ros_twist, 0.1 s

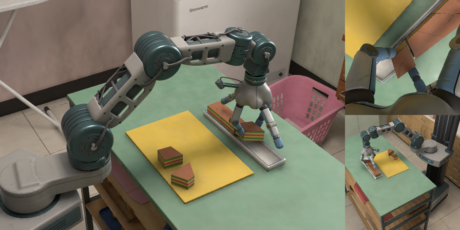R 656 -249 65, 0 0 -100, 98 -21 0, 43, tips 0 -31 158, 126 0 136, 0 31 159, -126 0 136. Base. Camera -356 -944 982, 57 57 -59, 71 -70 1

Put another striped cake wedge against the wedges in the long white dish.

twist: {linear: {x: 0.000, y: 0.009, z: -0.048}, angular: {x: 0.00, y: 0.00, z: 0.00}}
gripper: {position: 0.028}
thumb: {thumb_x: 0.000, thumb_y: 0.000, thumb_z: 0.000}
index: {index_x: 0.000, index_y: 0.000, index_z: 0.000}
middle: {middle_x: 0.000, middle_y: 0.000, middle_z: 0.000}
ring: {ring_x: 0.000, ring_y: 0.000, ring_z: 0.000}
cmd_vel: {linear: {x: 0.000, y: 0.000}, angular: {z: 0.00}}
